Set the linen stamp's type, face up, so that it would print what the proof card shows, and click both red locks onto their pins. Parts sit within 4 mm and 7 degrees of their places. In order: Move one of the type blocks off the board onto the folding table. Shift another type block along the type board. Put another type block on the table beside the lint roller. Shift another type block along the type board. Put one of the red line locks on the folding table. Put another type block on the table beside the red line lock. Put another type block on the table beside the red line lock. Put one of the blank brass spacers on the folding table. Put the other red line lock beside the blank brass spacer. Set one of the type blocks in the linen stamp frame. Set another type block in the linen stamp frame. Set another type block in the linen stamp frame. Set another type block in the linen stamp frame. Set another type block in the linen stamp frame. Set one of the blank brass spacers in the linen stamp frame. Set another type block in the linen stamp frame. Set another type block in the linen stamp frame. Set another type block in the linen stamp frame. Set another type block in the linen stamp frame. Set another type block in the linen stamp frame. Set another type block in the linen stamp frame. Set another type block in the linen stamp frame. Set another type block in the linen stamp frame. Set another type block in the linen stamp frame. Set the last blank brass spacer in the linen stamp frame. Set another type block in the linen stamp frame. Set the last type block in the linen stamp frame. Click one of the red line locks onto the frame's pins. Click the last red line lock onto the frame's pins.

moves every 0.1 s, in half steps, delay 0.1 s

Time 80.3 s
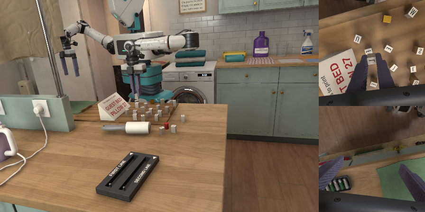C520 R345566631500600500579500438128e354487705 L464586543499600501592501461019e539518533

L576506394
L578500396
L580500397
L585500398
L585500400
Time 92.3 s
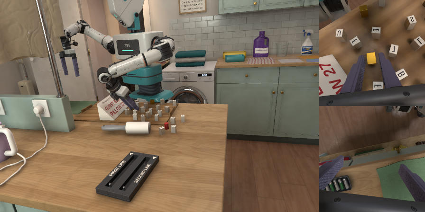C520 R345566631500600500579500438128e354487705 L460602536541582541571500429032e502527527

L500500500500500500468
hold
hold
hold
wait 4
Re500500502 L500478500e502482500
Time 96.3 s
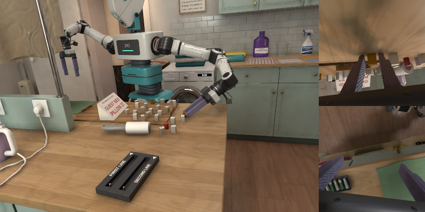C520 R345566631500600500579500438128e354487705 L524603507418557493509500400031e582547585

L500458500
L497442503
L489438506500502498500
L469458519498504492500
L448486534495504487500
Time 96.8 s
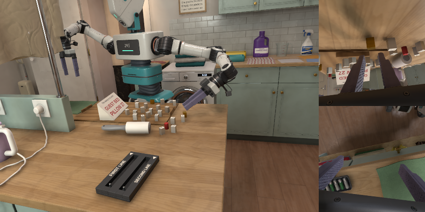C520 R345566631500600500579500438128e354487705 L522591508419558493508499400031e584543587

L424498549492508481500e508490529
L407500561491510477500e506486517
L397498565491512475500e504478499
L394498569490514473500e501470477
L394500569490514473500e494468452
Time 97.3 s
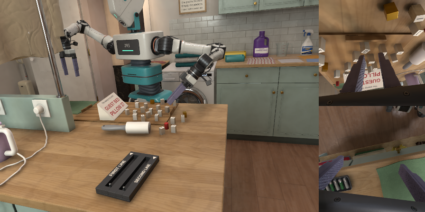C520 R345566631500600500579500438128e354487705 L499590523433574494498490400031e585538589

L394496569493514475500e484470426
L394474569495514475500e467470393
L396454567495514475500
L399450564495514477500
L403456563495514477500
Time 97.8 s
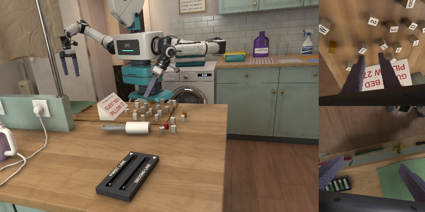C520 R345566631500600500579500438128e354487705 L473584540451587495483485402031e577531566

L405466561497514478500
L407478561497514478500e341436387
L407488561499514478500e324432415
L403494563499516478500e312436444
L398500567499516476500
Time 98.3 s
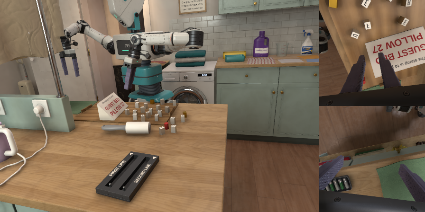C520 R345566631500600500579500438128e354487705 L447576557471596497468487406031e537514533

L396502569499518476500
L398500569499518478500
L405500563502516479500
L421518553503514483500e374498541
L444554536502510489500
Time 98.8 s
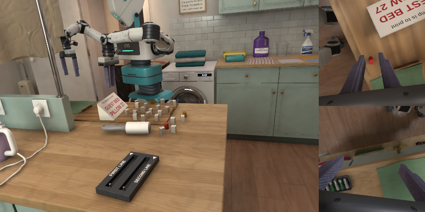C520 R345566631500600500579500438128e354487705 L420576575494600499452497412031e486505533

L467574519501506494500
L487566507
L497542503
L500518500
L500504500
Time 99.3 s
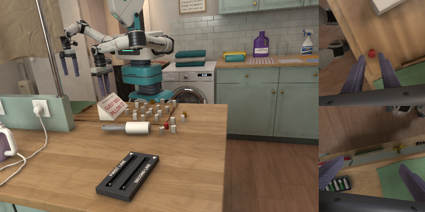C520 R345566631500600500579500438128e354487705 L411591580501600500448501415031e472512538

hold
hold
L502514500
L500528500
L500536500
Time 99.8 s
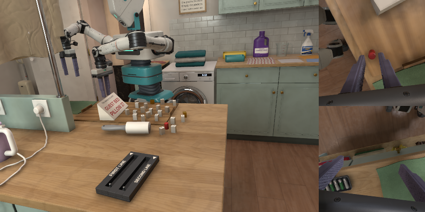C520 R345566631500600500579500438128e354487705 L411593580500600500448500415031e472513538

L500532500
L500522500e498504500
L500512500
hold
hold
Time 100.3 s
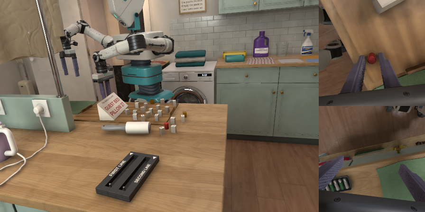C520 R345566631500600500579500438128e354487705 L411600580500600500448500415031e471516538

L500500500500500500469
hold
hold
hold
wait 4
L500480500
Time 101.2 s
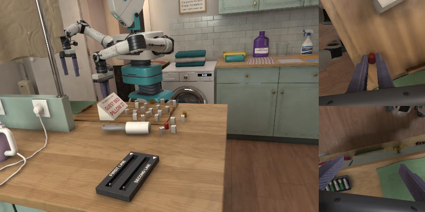C520 R345566631500600500579500438128e354487705 L411600580500600500448500415017e471516538

L500454500
L502428500
L505412497
L521410483e536452494
L540422467
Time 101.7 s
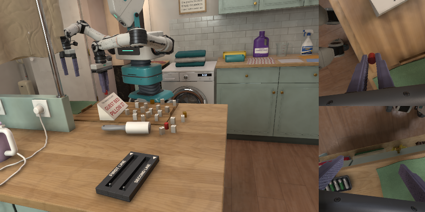C520 R345566631500600500579500438128e354487705 L413580579500600500448500415017e476506537

L567454449
L588486432
L601500425e620510468
L607502424e628512479
L609502426e633518490
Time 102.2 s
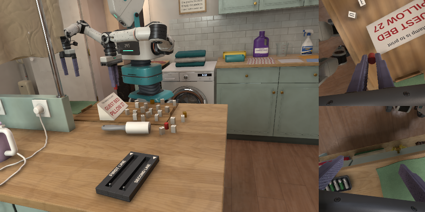C520 R345566631500600500579500438128e354487705 L434574563499600501448500415017e498505530

L611504425e633526502
L611514427e634532515
L614524429e633538527
L614538431
L615550433
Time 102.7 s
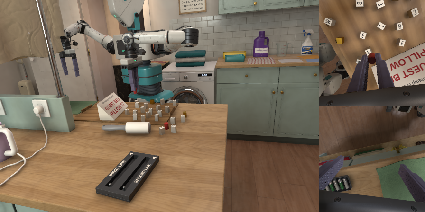C520 R345565631500600500579500438128e354487705 L464578543499600501448500415017e536513532

L615550437
L616542439
L618524440
L617508443
L610502448
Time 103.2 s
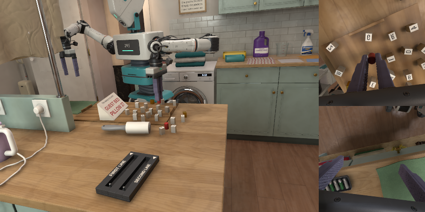C520 R345566631500600500579500438128e354487705 L496588526499600501448500415017e565526550

L599504455
L573528466e525516540
L546552478e516514525
L522558487
L507550496498500500500
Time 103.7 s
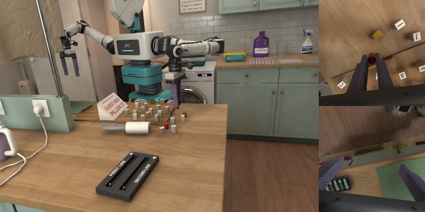C520 R345566631500600500579500438128e354487705 L517597517500600500448500415017e575530563

L500532500
L498516500
hold
hold
L500502500500500500513
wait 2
